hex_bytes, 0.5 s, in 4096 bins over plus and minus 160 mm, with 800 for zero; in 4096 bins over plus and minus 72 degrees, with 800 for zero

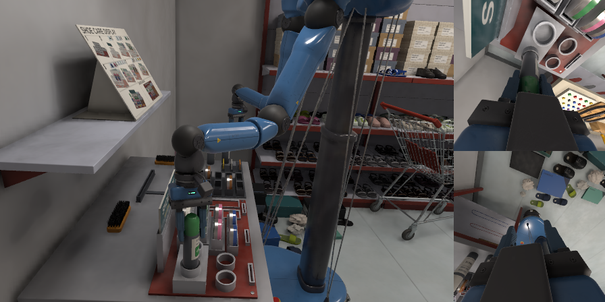R 78 495 1723, -1 100 0, 78 1 62, 59. L -62 441 612, 6 98 -19, 95 0 31, 40. Base. Camera 1421, 2 35 94, 100 -5 0

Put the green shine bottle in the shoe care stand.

8008008008008008005DF82E7FE8FC800800800A70800800800
